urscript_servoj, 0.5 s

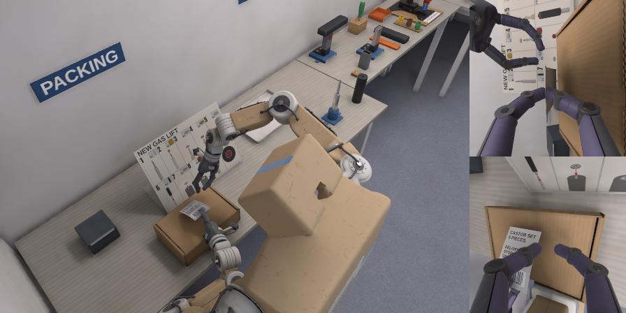R joints 108 17 -126 76 -37 27 -103, 507 -114 150, 9 40 -91, -9 -91 -41, 16, tips 0 -16 146, 0 17 147. L joints 41 8 -105 104 75 -49 18, 427 -31 147, 88 -40 -25, -26 2 -96, 0, tips 0 4 145, 0 -8 146. Torso joints 474. Base. Camera -166 434 1276, 45 -50 -74, -77 -64 -4
servoj([1.8788, 0.2962, -2.2042, 1.3295, -0.6394, 0.4755, -1.8040]) # right
rq_move(222) # right
set_thumb([0.000, -0.016, 0.146]) # right
set_index([0.000, 0.017, 0.147]) # right
servoj([0.7146, 0.1351, -1.8376, 1.8141, 1.3113, -0.8484, 0.3188]) # left
rq_move(255) # left
set_thumb([0.000, 0.004, 0.145]) # left
set_index([0.000, -0.008, 0.146]) # left
set_torso([0.474])
set_base([0.000, 0.000, 0.0000])

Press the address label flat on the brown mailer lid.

set_thumb([0.000, -0.017, 0.146]) # right
set_index([0.000, 0.016, 0.147]) # right
servoj([0.6883, 0.1573, -1.7089, 1.8401, 1.1180, -1.0028, 0.4148]) # left
set_thumb([0.000, -0.010, 0.138]) # left
set_index([0.000, 0.014, 0.134]) # left
set_base([0.000, 0.000, -0.0004])
